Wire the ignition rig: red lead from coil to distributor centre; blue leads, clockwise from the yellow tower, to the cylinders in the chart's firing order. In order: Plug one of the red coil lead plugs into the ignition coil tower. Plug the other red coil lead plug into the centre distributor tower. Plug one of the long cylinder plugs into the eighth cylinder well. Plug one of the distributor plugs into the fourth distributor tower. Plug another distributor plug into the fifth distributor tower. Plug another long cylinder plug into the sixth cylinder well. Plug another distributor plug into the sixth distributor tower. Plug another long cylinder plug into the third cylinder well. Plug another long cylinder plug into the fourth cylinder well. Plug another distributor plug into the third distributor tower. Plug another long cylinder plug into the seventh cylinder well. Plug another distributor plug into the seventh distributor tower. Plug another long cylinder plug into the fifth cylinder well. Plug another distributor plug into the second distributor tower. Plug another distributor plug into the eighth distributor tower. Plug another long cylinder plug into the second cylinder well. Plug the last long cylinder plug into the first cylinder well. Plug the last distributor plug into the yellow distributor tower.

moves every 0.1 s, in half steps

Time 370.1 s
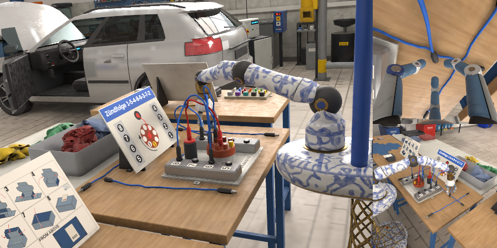C517 R509652728501599511558490581042t500471647i525515647m475515646e548576651

R489522489492542494500
R492524494496524496500
R498524496498508498500
R500514498
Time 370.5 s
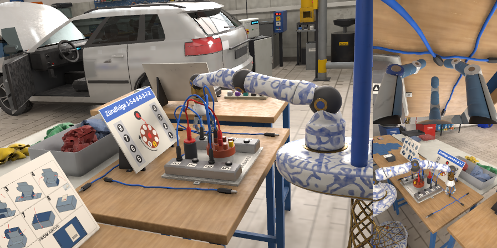C517 R508657726507599508573490568042t500471647i525515647m475515646e548585654

hold
hold
R500500500
Rt500506500i506503500m505497501
Rt500512501m507496502
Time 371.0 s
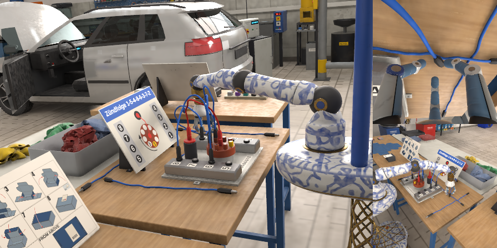C517 R508658726507600507573490568042t500472647i526515647m476514646e549585654

Rt500512501i505503500
Rt500511500m508495500
Rt500506499m508495499
hold
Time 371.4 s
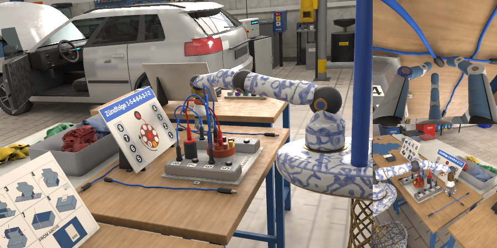C517 R508658726507600507573490568030t500485647i531518647m484509648e549585654

hold
hold
hold
hold
R500504500
